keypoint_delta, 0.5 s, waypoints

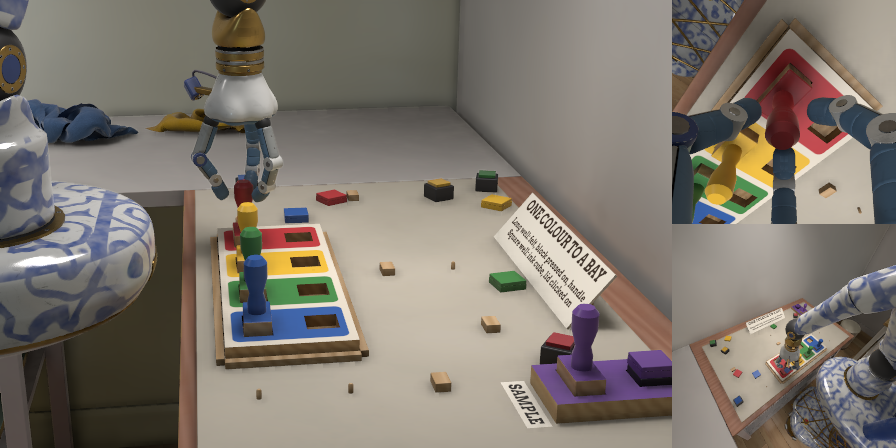R -120 400 1285, -1 100 0, 95 1 32, 38, tips 0 -27 147, 24 14 147, -23 13 146. Base. Camera 507, 0 33 94, 100 0 0

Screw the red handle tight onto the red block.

R500500499545500456456500543t500500500i500500500m500500500 B500500500
